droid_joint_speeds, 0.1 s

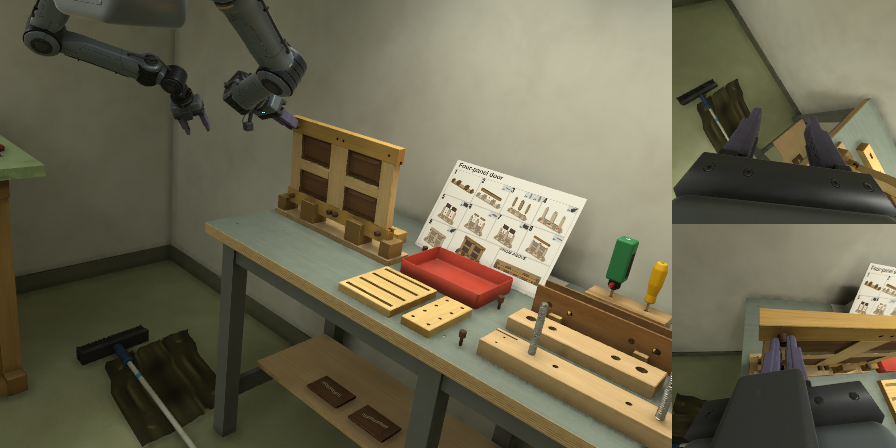R joints 49 -2 -97 68 41 -78 42, 586 77 1116, 84 -17 -52, 1 -94 34, 9. L joints -12 48 -18 109 -10 -56 -78, 455 396 1039, 57 23 -79, 68 -67 30, 58. Torso joints 774. Base. Camera -600 -1251 1452, 69 64 -34, 70 -70 12

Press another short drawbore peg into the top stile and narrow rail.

[0.07, 0.60, -0.14, 0.97, 0.21, -0.43, -0.20, 0.70, 0.01, 0.00, 0.00, 0.00, -0.01, 0.00, 0.00, 0.39, -0.001, 0.000, 0.000, 0.00]
